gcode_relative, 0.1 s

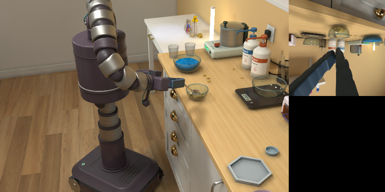R 586 -133 120, 30 89 -34, -95 25 -18, 3. Camera 1255 -1300 831, -52 69 -50, 82 57 -5

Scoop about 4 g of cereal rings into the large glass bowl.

G91 G1 X-6.3 Y-1.7 Z-3.3 A2.8 B4.5 C-4.6 S0.0
